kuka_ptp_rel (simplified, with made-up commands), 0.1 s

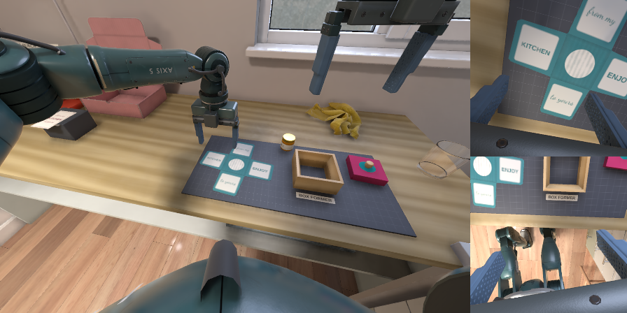R joints 152 42 -118 102 -45 99 -128, 364 -201 329, 0 0 -100, 0 -100 0, 110. L joints 106 12 -104 74 -72 84 -135, 514 25 111, 0 0 -100, -25 -97 0, 92. Torso joints 265. Base. Head -3 43. Camera 112 -4 424, 73 -4 -68, -6 -100 0

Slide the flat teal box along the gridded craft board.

R: PTP_REL {A1 0.04, A2 -0.01, A3 0.02, A4 0.04, A5 0.02, A6 0.00, A7 0.05}
L: PTP_REL {A1 -1.51, A2 -3.13, A3 -0.18, A4 -2.72, A5 -0.81, A6 -0.69, A7 -1.03}
